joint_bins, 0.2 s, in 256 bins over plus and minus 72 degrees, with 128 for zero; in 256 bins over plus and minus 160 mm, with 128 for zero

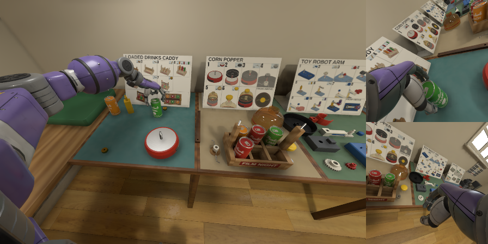R joints 148 84 -98 129 -106 82 -125, 448 -319 266, 0 0 -100, 98 -17 0, 22, tips 15 28 125, 23 65 125, 6 65 125, -10 40 66. L joints 104 68 -78 69 107 -53 -37, 585 439 103, 1 0 -100, -88 48 -1, 70, tips 15 -4 125, 24 -89 125, 6 -90 126, -10 -40 66. Torso joints 378. Base. Head 29 44. Camera 174 40 481, 63 35 -69, 49 -87 0

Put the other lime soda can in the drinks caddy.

128 128 128 128 128 128 128 57 128 128 128 128 128 128 128 128 128 128 128 128 128 128 128 128 128 128 128 162 128 126 128 128 130 128 128 130 128 128 128 128 128 128 128 128 128 128
